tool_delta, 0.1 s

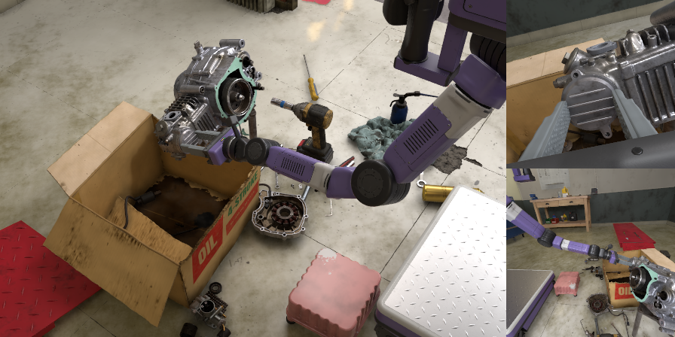R -209 1139 1195, -78 34 53, 57 0 82, 54. Camera 1481, -2 72 69, 100 3 0

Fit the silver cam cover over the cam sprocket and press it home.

R499501500500500500513
